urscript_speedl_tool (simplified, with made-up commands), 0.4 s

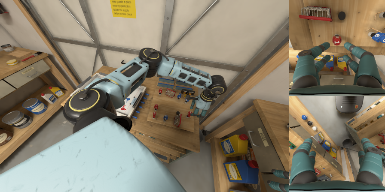R 365 312 -58, 0 100 0, -60 0 80, 112, tips 19 -66 131, 19 66 131, -19 66 131, -19 -66 131. L 308 509 303, 0 100 0, 26 0 97, 32, tips 19 24 131, 19 -24 131, -19 -24 131, -19 24 131. Base. Head 53 50. Camera 601, 0 77 64, 100 0 0

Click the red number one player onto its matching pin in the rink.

right: speedl(in_tool([0.000, 0.000, 0.000, 0.00, 0.00, 0.00]), a=5)
right: rq_move(0)
right: set_thumb([0.000, 0.000, 0.000])
right: set_index([0.000, 0.000, 0.000])
right: set_middle([0.000, 0.000, 0.000])
right: set_ring([0.000, 0.000, 0.000])
left: speedl(in_tool([-0.001, 0.001, 0.084, 0.00, 0.00, 0.00]), a=5)
left: rq_move(183)
left: set_thumb([0.000, 0.000, 0.000])
left: set_index([0.000, 0.000, 0.000])
left: set_middle([0.000, 0.000, 0.000])
left: set_ring([0.000, 0.000, 0.000])
set_base([0.000, 0.000, 0.000])
set_head([0.00, 0.00])
